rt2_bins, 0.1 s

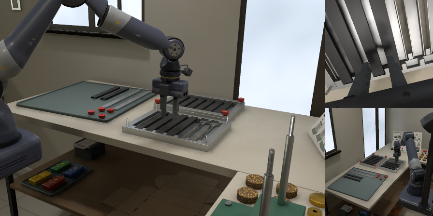R 439 -396 74, -1 0 -100, 1 -100 0, 32. Base. Camera -505 -889 445, 83 46 -31, 49 -87 1

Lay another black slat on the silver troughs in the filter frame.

0 135 145 129 128 128 128 173 128 128 128
